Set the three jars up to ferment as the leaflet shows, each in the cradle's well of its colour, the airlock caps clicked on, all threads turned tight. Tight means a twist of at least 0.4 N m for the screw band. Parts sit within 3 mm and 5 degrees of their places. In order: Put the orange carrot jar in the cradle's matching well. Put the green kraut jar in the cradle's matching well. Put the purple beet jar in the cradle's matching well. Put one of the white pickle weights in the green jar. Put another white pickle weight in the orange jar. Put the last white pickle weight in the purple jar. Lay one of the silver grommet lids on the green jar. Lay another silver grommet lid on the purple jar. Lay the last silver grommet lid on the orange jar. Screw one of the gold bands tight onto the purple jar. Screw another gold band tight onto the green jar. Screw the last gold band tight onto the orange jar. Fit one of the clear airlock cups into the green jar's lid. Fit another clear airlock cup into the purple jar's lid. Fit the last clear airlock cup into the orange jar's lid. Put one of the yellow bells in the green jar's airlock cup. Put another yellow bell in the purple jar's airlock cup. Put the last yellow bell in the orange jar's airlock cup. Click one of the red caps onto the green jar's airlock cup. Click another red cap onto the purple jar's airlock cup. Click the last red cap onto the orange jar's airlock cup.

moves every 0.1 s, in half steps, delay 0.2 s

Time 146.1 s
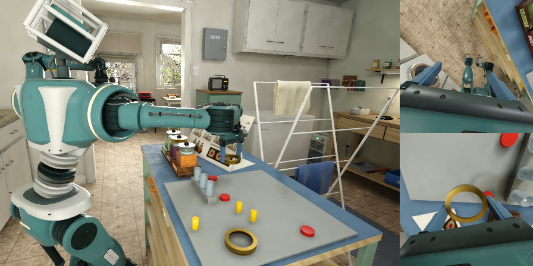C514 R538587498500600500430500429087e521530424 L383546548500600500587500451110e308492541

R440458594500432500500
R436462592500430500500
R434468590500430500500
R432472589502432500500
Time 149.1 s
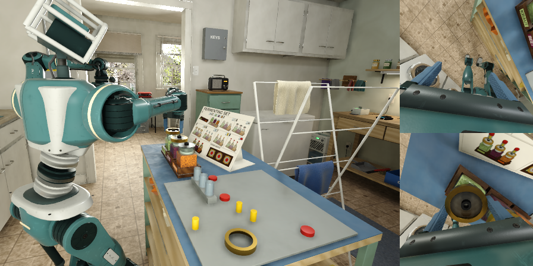C514 R468582569500600500593500463087e482528494 L383546548500600500587500451110e308492541

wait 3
R500504498
hold
hold
R502504498500546500500
R502504498500590500500
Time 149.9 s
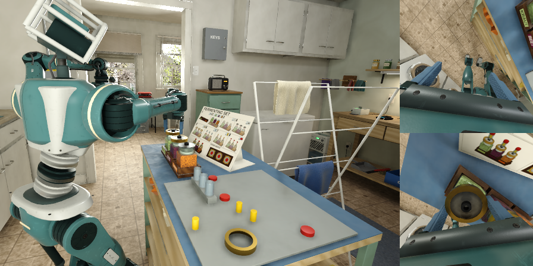C514 R468582569500600500593500463087e482528494 L383546548500600500587500451110e308492541

R502504498500610500500
R502504498500612500500
R502504498500614500500
R502504498500614500500
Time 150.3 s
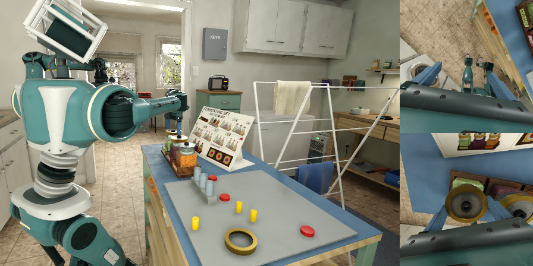C514 R468582569500600500555500416087e482528494 L383546548500600500587500451110e308492541

R502504498500614500500
R502504498500612500500
R502504498500614500500
R502504498500614500500
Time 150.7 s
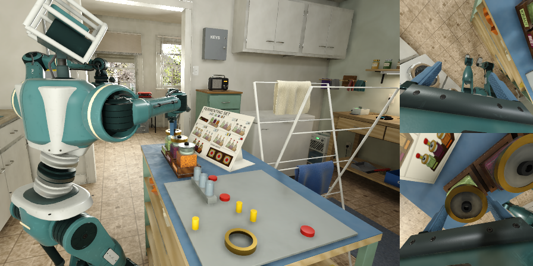C514 R468582569500600500476500403087e482528494 L383546548500600500587500451110e308492541

R502504498500614500500
R502504498500612500500
R502504498500612500500
R502504498498612498500
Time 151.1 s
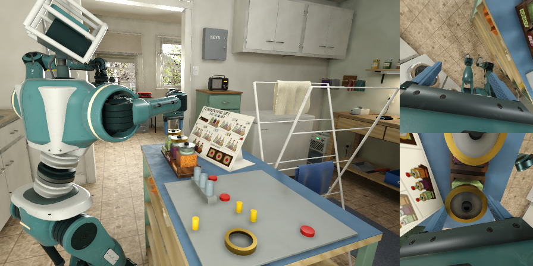C514 R468582569500600500418500443087e482528494 L383546548500600500587500451110e308492541

R502504498498614498500
R502504496500614500500
R500504496500612500500
R500504498498612498500
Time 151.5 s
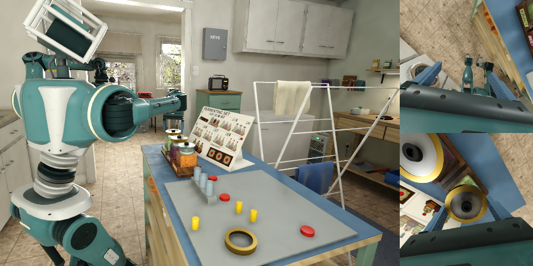C514 R468583569500600500405500531087e483528494 L383546548500600500587500451110e308492541

R500504498498614498500
R500504496500614500500
R500504498498612500500
R500504498498612500500
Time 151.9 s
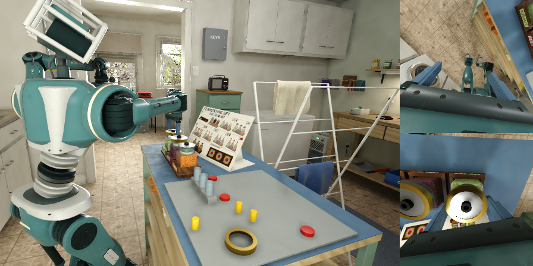C514 R468583569500600500449500586087e482528494 L383546548500600500587500451110e308492541

R500504498498612500500
R500504498498612500500
R500504498500612500500
R500504498500606500500
